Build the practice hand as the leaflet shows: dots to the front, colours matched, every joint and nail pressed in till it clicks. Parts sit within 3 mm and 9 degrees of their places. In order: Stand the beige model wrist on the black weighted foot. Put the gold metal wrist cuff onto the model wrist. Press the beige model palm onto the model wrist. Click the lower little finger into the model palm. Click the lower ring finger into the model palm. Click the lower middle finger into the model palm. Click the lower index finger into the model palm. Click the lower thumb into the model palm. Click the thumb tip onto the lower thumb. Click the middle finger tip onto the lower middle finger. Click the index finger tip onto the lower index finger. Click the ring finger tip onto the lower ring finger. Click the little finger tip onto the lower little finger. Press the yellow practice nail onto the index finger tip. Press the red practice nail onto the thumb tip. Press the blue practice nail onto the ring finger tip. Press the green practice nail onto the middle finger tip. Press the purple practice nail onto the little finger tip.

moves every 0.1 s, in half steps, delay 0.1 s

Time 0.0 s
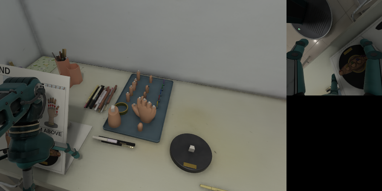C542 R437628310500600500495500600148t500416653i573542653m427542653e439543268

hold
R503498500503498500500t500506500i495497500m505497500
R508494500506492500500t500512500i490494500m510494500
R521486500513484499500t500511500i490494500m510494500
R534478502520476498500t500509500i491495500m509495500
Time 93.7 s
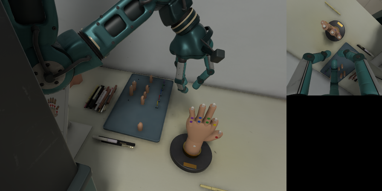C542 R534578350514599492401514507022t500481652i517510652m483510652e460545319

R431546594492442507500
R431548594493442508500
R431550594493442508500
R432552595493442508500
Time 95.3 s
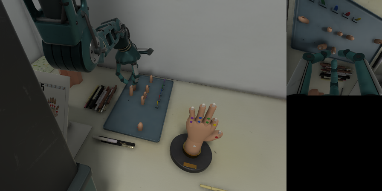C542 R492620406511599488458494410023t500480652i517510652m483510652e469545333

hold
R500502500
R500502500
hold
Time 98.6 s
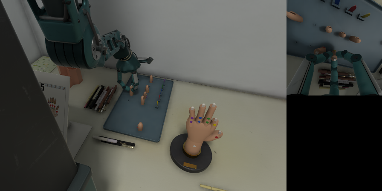C542 R493629405511599489457494410011t500487651i512507651m488507652e470545336

R501472498
R507450492500504500500
R516434484502510501500
R530426471503518499500
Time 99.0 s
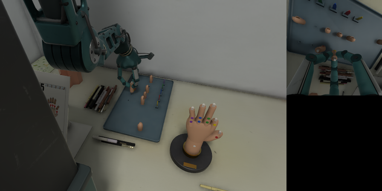C542 R494622404511599489455495411011t500487651i512507651m488507652e469545333

R543428457502526501500
R558428443503534502500
R571428432503540502500
R577430424503546502500
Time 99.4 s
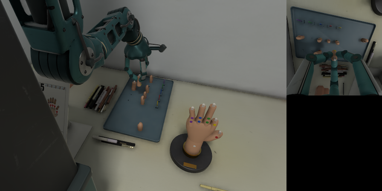C542 R503606394508599490439497421011t500487651i512507651m488507652e468545325

R579432421503548502500
R580436419502548501500
R581440417502550501500
R583442418502550501500
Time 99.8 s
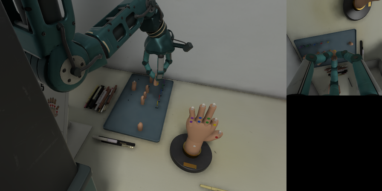C542 R520592378502600492416497446011t500487651i512507651m488507652e465545321

R584442417501552503500
R585444415499552502500
R584446412498552503500
R583450411498554503500
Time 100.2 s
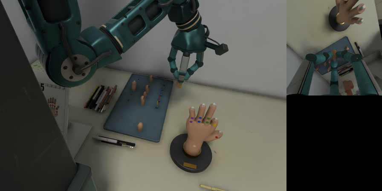C542 R536581361497600494402496480011t500487651i512507651m488507652e468545325

R581452410498554503500
R574460413495552504500
R564470419495546504500
R545484433495538504500
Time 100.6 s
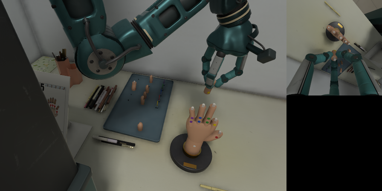C542 R552572343492600495402493517010t500487651i512507651m488507652e482544330

R527498449496530502500
R510516462496522502500
R500528468496518502500
R496530479499512502500
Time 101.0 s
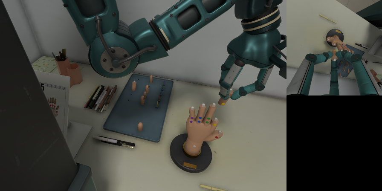C542 R556572332488599495407490536010t500487651i512507651m488507652e489543329

R499522490
R500514496
R501508498498500499500
R500504500
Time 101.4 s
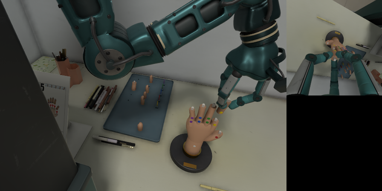C542 R556577330487599496409490540010t500487651i512507651m488507652e488543328

hold
hold
R500502500498502499500
R499506502496504500500
R497510501495506502500
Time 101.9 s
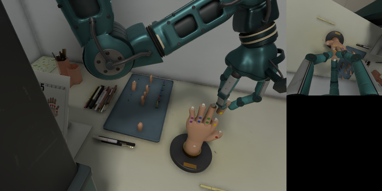C542 R556577330488599495409491541010t500487651i512507651m488507652e487543328

R497510501493508501500
R497508501
R500510500
R500510500
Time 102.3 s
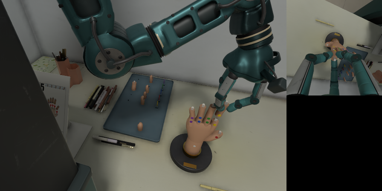C542 R556579330487599491411492545010t500487651i512507651m488507652e487543329

R500512500
R498512499
R498512499
R500510500
